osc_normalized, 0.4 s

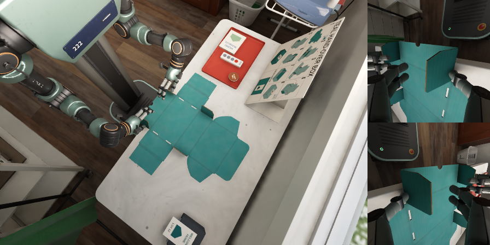R 325 -102 52, 0 62 -79, -1 79 62, 81, tips 0 -49 145, 12 49 147, -12 49 147. L 324 68 52, 1 -61 -79, -1 79 -61, 81, tips 0 50 146, 12 -48 146, -12 -48 146. Base. Camera 646 -179 853, -19 20 -96, 81 59 -4

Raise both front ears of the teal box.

[0.000, 0.000, 0.000, 0.000, 0.000, 0.000, -0.29, 0.000, 0.000, 0.000, 0.000, 0.000, 0.000, 0.000, 0.000, 0.000, 0.002, 0.000, -0.001, 0.000, 0.000, 0.000, -0.27, 0.000, 0.000, 0.000, 0.000, 0.000, 0.000, 0.000, 0.000, 0.000, -0.081, -0.024, 0.011]
